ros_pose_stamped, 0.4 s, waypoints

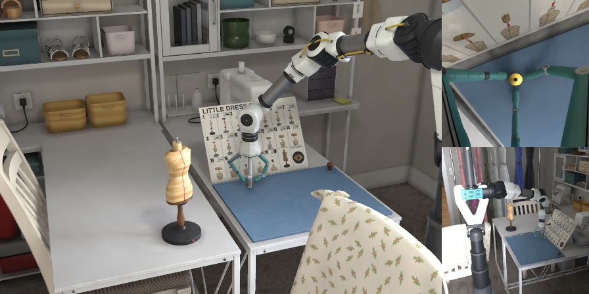R 316 -704 755, 0 0 -100, -64 77 0, 38, tips 0 -25 167, 22 13 168, -22 13 168. Base. Camera 1000 980 1698, -30 -87 -39, -95 33 -1
pose: {position: {x: 0.3164, y: -0.7038, z: 0.7547}, orientation: {x: 0.339, y: -0.941, z: -0.002, w: 0.000}}
gripper: {position: 0.0379}
thumb: {thumb_x: 0.0000, thumb_y: -0.0254, thumb_z: 0.1674}
index: {index_x: 0.0217, index_y: 0.0131, index_z: 0.1675}
middle: {middle_x: -0.0216, middle_y: 0.0130, middle_z: 0.1680}
base: {forward: 0.0000, left: 0.0000, turn_left: 0.000}

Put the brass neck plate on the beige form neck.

pose: {position: {x: 0.3166, y: -0.7034, z: 0.7472}, orientation: {x: 0.339, y: -0.941, z: 0.000, w: 0.000}}
gripper: {position: 0.0383}
thumb: {thumb_x: 0.0000, thumb_y: -0.0255, thumb_z: 0.1673}
index: {index_x: 0.0215, index_y: 0.0131, index_z: 0.1675}
middle: {middle_x: -0.0213, middle_y: 0.0129, middle_z: 0.1679}
base: {forward: 0.0001, left: -0.0001, turn_left: 0.000}
